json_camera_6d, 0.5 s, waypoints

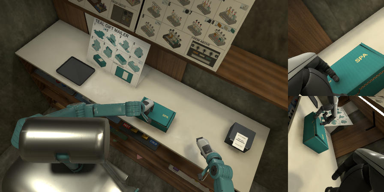R 286 247 1073, 16 15 98, -37 -91 20, 9, tips 15 30 124, 15 65 125, 7 43 74. L 29 97 1192, 9 57 82, -49 74 -46, 18, tips 15 -24 124, 15 -71 125, 6 -44 68. Base. Camera 1945, 5 -53 -85
{"right": {"position": [0.286, 0.247, 1.073], "rotation": [-0.914, 0.396, 0.084, -0.374, -0.905, 0.203], "gripper": 0.009, "thumb": [0.015, 0.030, 0.124], "index": [0.015, 0.065, 0.125], "middle": [0.007, 0.043, 0.074]}, "left": {"position": [0.029, 0.097, 1.192], "rotation": [0.868, 0.359, -0.343, -0.489, 0.741, -0.460], "gripper": 0.018, "thumb": [0.015, -0.024, 0.124], "index": [0.015, -0.071, 0.125], "middle": [0.006, -0.044, 0.068]}, "base": [0.000, 0.000, 0.000]}

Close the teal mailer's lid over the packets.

{"right": {"position": [0.332, 0.274, 1.055], "rotation": [-0.981, 0.103, 0.162, -0.078, -0.985, 0.153], "gripper": 0.012, "thumb": [0.015, 0.027, 0.125], "index": [0.015, 0.066, 0.125], "middle": [0.007, 0.043, 0.074]}, "left": {"position": [0.029, 0.102, 1.199], "rotation": [0.870, 0.359, -0.339, -0.488, 0.728, -0.481], "gripper": 0.020, "thumb": [0.015, -0.022, 0.124], "index": [0.015, -0.071, 0.125], "middle": [0.006, -0.044, 0.071]}, "base": [0.000, 0.000, 0.000]}
